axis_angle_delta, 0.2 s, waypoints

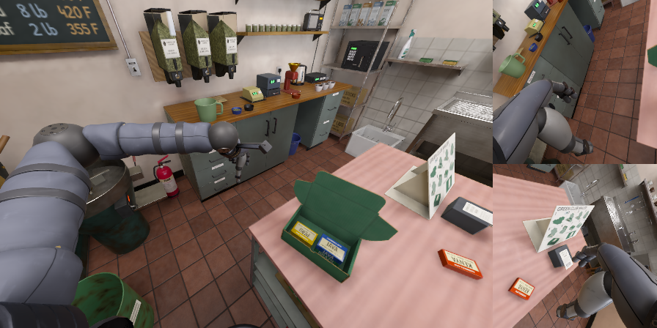R 540 -617 402, -9 -29 -95, 96 -28 0, 80, tips 15 -1 125, 24 94 126, 6 94 126, -10 41 67, -21 39 60. L 561 135 303, 0 0 -100, -100 0 0, 79, tips 15 0 125, 24 -94 126, 6 -94 125, -10 -41 66, -22 -39 59. Base. Camera 133 19 698, 75 17 -64, 23 -97 0

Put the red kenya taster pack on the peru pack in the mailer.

right position: 0.6 -2.3 -4.6; rotation: -0.93 0.02 0.36 1.1; gripper: 7.9; thumb: 0.0 0.0 0.0; index: 0.0 -0.1 0.0; middle: 0.0 0.0 0.0; ring: 0.0 0.0 0.0; little: 0.0 0.0 0.0
left position: 0.0 0.0 0.0; gripper: 7.9; index: 0.0 0.0 0.0; middle: 0.0 0.0 0.0; ring: 0.0 0.0 0.0; little: 0.0 0.0 0.0
base: 0.0 0.0 0.0
